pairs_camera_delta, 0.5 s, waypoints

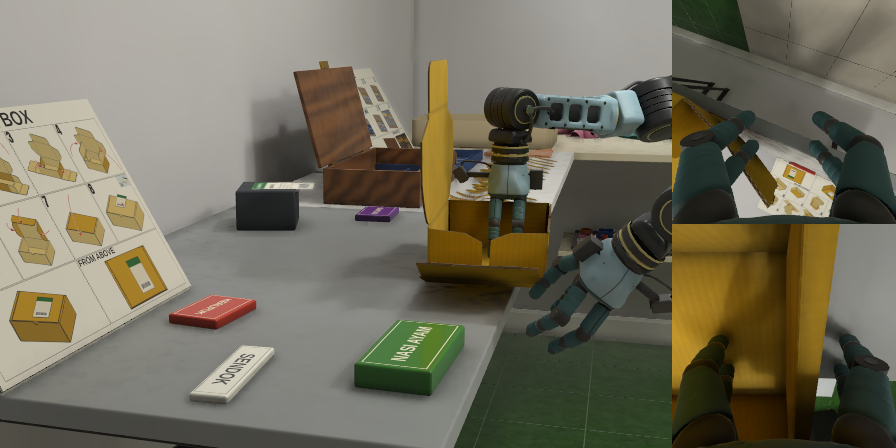R 282 31 1517, 0 98 20, 24 -19 95, 112, tips 19 -66 131, 19 66 131, -19 66 131, -19 -66 131. L 266 117 1156, -58 60 55, -22 54 -81, 59, tips 18 37 131, 19 -37 131, -19 -37 131, -19 37 131. Base. Camera 1139, -1 -98 -19

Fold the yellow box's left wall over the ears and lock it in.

R: position x=+1 y=+13 z=+3 rotation rx=+3.5 ry=+0.5 rz=-0.9 thumb thumb_x=+0 thumb_y=+2 thumb_z=+1 index index_x=+0 index_y=+0 index_z=+0 middle middle_x=+0 middle_y=+0 middle_z=+0 ring ring_x=+0 ring_y=+7 ring_z=+2 | L: position x=-1 y=-69 z=+27 rotation rx=-1.4 ry=+12.1 rz=-8.0 grip=-1 thumb thumb_x=+0 thumb_y=+0 thumb_z=+0 index index_x=+0 index_y=+0 index_z=+0 middle middle_x=+0 middle_y=-1 middle_z=+0 ring ring_x=+0 ring_y=+0 ring_z=+0 | base forward=+0 left=+0 turn_left=+0.0
